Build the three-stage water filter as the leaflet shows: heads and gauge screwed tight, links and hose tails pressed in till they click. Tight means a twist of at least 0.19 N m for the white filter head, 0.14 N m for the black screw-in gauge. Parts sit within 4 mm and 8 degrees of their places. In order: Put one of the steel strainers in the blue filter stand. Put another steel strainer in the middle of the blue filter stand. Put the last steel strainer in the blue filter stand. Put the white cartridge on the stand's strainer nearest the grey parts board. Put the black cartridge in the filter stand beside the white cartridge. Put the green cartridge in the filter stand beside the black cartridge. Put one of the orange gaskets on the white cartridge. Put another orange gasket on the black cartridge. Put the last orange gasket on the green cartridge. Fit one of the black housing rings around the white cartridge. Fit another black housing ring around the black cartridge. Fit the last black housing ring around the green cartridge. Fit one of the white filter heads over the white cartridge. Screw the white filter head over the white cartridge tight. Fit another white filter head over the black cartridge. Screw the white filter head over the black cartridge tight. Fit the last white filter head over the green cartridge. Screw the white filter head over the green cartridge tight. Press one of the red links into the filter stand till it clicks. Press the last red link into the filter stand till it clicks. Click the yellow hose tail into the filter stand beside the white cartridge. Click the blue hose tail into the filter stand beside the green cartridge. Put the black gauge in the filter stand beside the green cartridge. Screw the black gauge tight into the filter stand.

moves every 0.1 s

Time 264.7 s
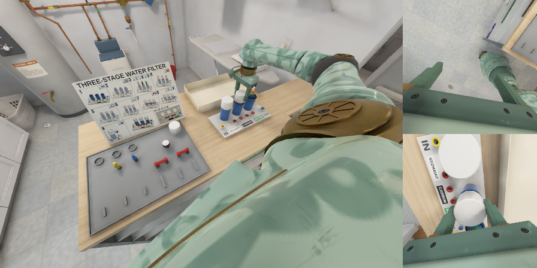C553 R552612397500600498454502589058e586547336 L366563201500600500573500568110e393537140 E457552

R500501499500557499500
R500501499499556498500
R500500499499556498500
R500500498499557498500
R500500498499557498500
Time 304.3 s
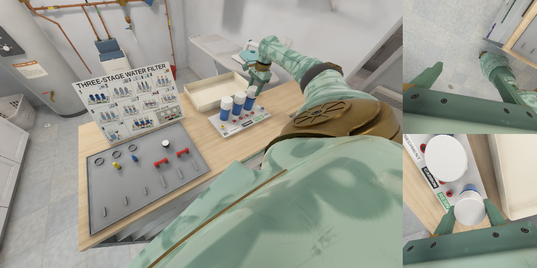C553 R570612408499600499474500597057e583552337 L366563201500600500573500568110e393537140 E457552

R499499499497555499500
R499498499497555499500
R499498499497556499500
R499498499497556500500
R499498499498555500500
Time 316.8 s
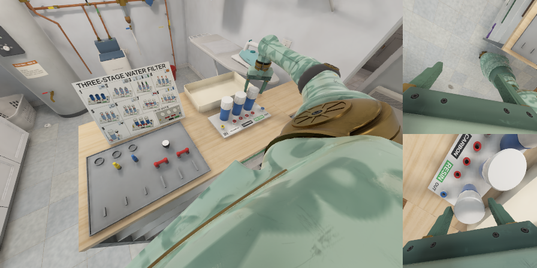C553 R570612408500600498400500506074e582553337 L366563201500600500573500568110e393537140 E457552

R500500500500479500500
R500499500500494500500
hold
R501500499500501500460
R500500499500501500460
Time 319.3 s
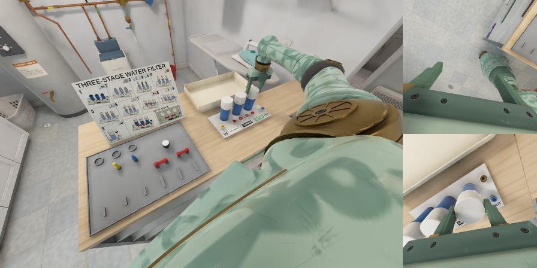C553 R571612408501600499599499511057e582551337 L366563200500600500573500568110e393537139 E457552

R499498498499540501500
R498498498499521501500
hold
hold
R498498498500503501517
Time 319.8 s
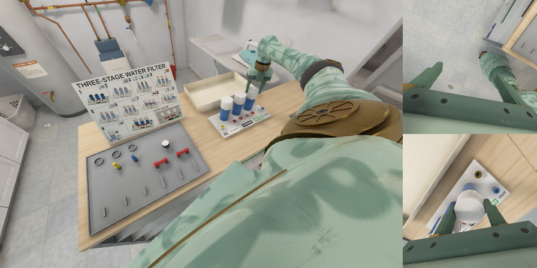C553 R571612408500600498599499486057e582551337 L366563200500600500573500568110e393537139 E457552

hold
R499498498
hold
hold
hold
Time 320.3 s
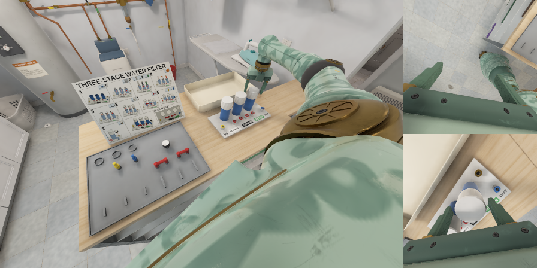C553 R570612408500600498599500483074e582551337 L366563201500600500573500568110e393537140 E457552

hold
hold
R500488500
R499476499
R491471493500499500500
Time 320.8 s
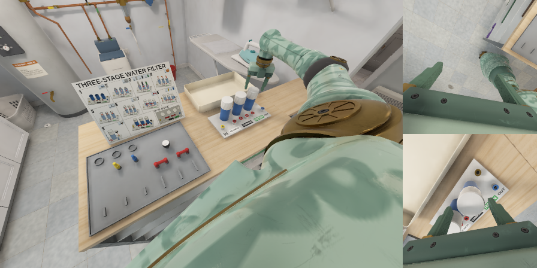C553 R570606407500600498599500483074e583549337 L366563201500600500573500568110e393537140 E457552

R479473485501497500500
R468480476502495499500
R460488470503493499500
R456494466503492500500
R456497465503492501500
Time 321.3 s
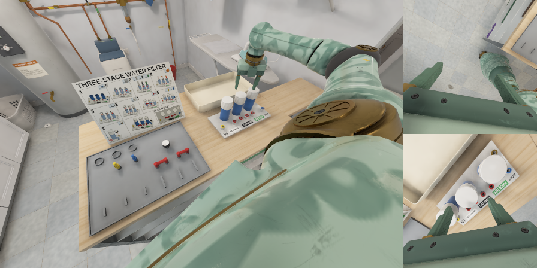C553 R551598394501600504600499494074e591541333 L366563201500600500573500568110e393537140 E457552

R456500465503493501500
R456502465503493501500
R455504465503492501500
R456505465504492501500
R456506465504492501500
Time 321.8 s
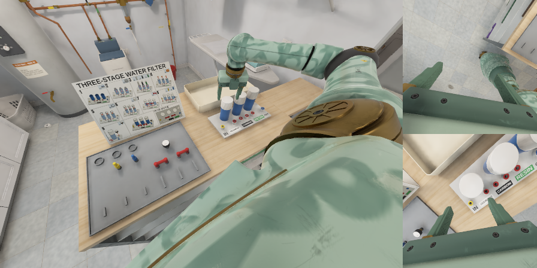C553 R528600376500599512600500507074e591542333 L366563201500600500573500568110e393537140 E457552

R456506465503492501500e485516510
R456507465503493501500
R457507465503493501500
R458509465503492501500
R458509465504492502500
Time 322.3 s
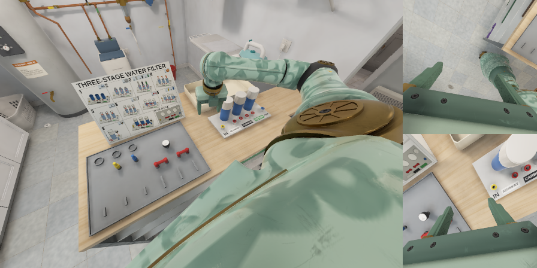C553 R505604358497598518598500521074e580552339 L366563201500600500573500568110e393537140 E457552

R458509465504493502500
R458510465503493501500
R458511465503493501500
R458512465503493502500
R459513465503492502500
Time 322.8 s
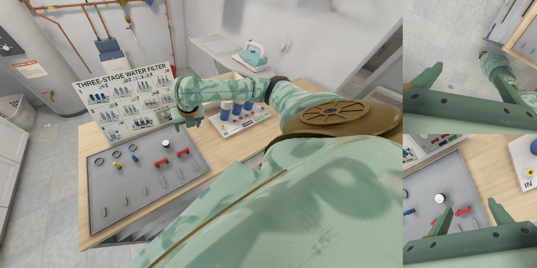C553 R482610340492597524594500534074e559565343 L366563201500600500573500568110e393537140 E457552

R460514464504492502500e455526496
R460516465504493502500e455527491
R461518465503493502500
R462521466503492502500
R464524468503493502500
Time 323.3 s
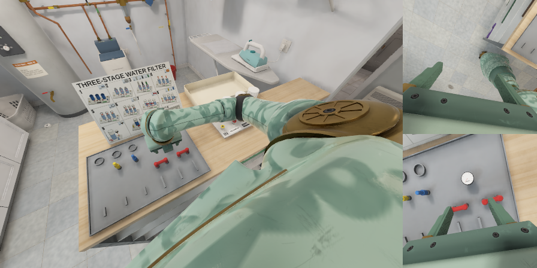C553 R461620322486595529588499547074e535578339 L366563201500600500573500568110e393537140 E457552

R473526475502495502500
R482525483501497502500
R492516491
hold
hold
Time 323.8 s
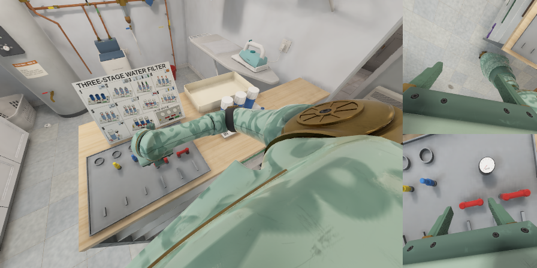C553 R454628315483594530587500550074e528586332 L366563201500600500573500568110e393537140 E457552

R501500501
R500502501
R500509502500499500500
R499517502500498500500
R500520502
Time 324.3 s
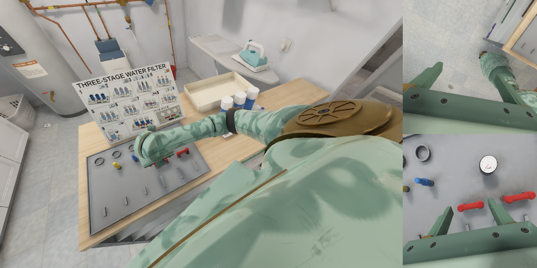C553 R454633316483594529586500552074e529587331 L366563201500600500573500568110e393537140 E457552

R500518500
R500512500
R500507499
R501503500
hold
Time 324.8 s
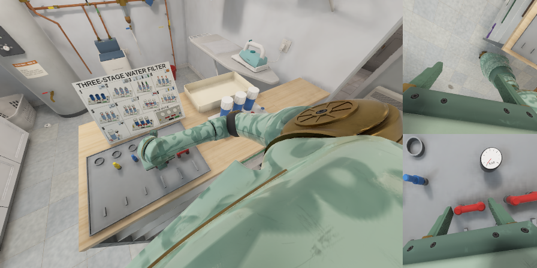C553 R454638316482594529586500552074e530589330 L366563201500600500573500568110e393537140 E457552

hold
R500499500500500500460
R500500500500500500460
R500500500500500500460
R500500500500500500490
R500500500500500500490
R500500500500500500490
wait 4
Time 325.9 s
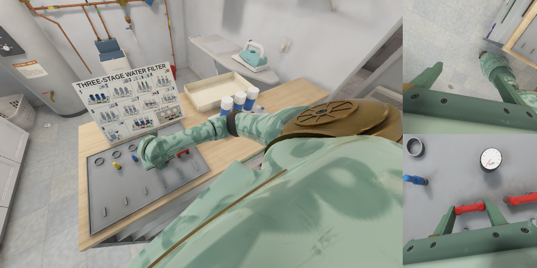C553 R454638316482594529586500552059e530589330 L366563201500600500573500568110e393537140 E457552

R500489500
R502477500
R507468504
R515465508
R528467516
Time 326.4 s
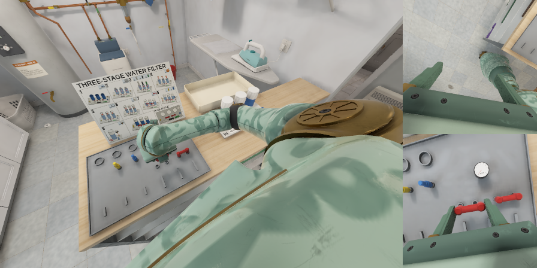C553 R458624318482594529585501552059e531584334 L366563201500600500573500568110e393537140 E457552

R539472522
R546479526501500499500
R549485527
R550490528
R551493528
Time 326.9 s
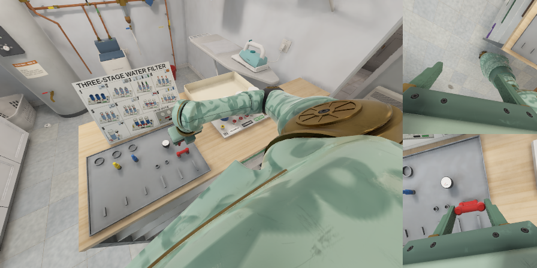C553 R483615332482594529586500552059e557572340 L366563201500600500573500568110e393537140 E457552

R551495528
R551497527
R550499527
R550501527
R550503527
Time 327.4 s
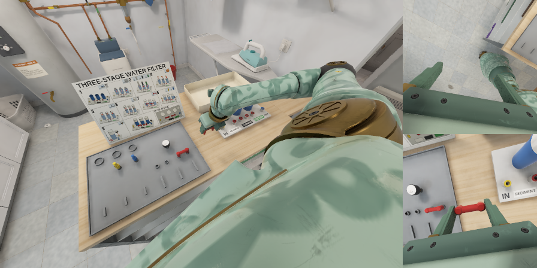C553 R510615346483594529586500551059e587551334 L366563201500600500573500568110e393537140 E457552

R550504527
R549505528
R548506528
R548508529501501500500
R547510531
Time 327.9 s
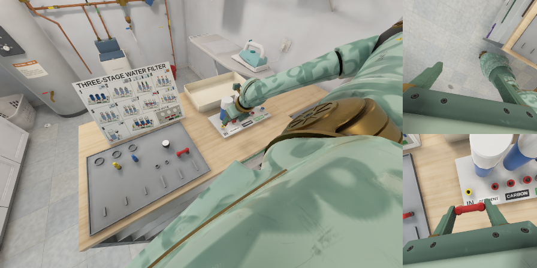C553 R536619361483594530586500550059e599526324 L366563201500600500573500568110e393537140 E457552

R544513533
R538515535
R525516535
R511515531
R502509518
